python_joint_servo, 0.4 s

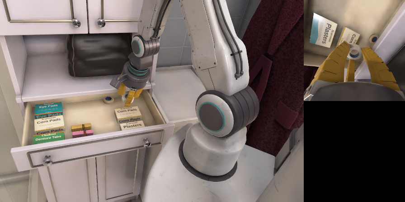R joints 25 30 137 -4 67, 389 -152 880, 26 -12 -96, 97 -2 26, 36. Torso joints 492. Camera 64 442 1395, 29 -74 -61, -89 -44 11
arm.servo_j([0.433, 0.529, 2.387, -0.061, 1.173])
arm.gripper.move(0.036)
torso.move(0.492)

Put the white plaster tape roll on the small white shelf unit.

arm.servo_j([0.743, 0.481, 2.485, -0.143, 1.062])
arm.gripper.move(0.027)
